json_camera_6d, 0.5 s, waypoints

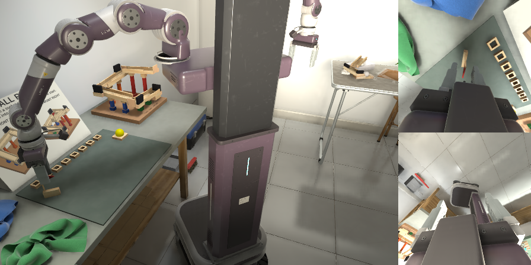R 467 -325 1266, 0 85 52, 69 37 -62, 94. L -507 144 912, 0 86 52, -34 -49 81, 36. Base. Camera 690, 0 -85 -52
{"right": {"position": [0.467, -0.325, 1.266], "rotation": [0.724, -0.361, 0.588, 0.690, 0.373, -0.620], "gripper": 0.094}, "left": {"position": [-0.507, 0.144, 0.912], "rotation": [-0.942, 0.177, -0.286, -0.337, -0.487, 0.806], "gripper": 0.036}, "base": [0.000, 0.000, 0.000]}

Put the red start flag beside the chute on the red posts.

{"right": {"position": [0.467, -0.325, 1.266], "rotation": [0.724, -0.361, 0.588, 0.690, 0.372, -0.620], "gripper": 0.094}, "left": {"position": [-0.507, 0.185, 0.938], "rotation": [-0.941, 0.174, -0.289, -0.337, -0.486, 0.806], "gripper": 0.036}, "base": [0.000, 0.000, 0.000]}
